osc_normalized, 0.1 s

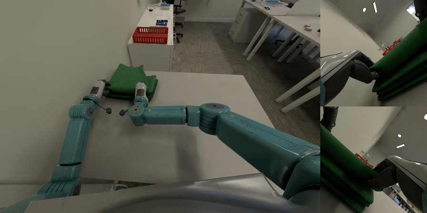R 600 47 79, 68 -9 -73, 72 -9 68, 3, tips 19 41 123, 21 60 126, 4 58 126. L 634 245 79, 68 -9 -73, -72 9 -68, 3, tips 18 -41 123, 20 -60 126, 4 -58 125. Base. Head -6 54. Camera 161 -7 522, 58 -6 -81, -10 -100 0

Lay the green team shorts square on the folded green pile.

[-0.006, 0.001, 0.000, 0.000, 0.000, 0.000, 0.64, -0.003, -0.044, 0.001, 0.001, 0.031, -0.001, 0.003, 0.038, -0.006, -0.002, 0.005, 0.007, 0.000, 0.000, 0.000, 0.63, -0.001, 0.041, 0.002, 0.001, -0.029, -0.002, 0.000, -0.039, 0.002, 0.000, 0.000, 0.000, 0.000, 0.000]
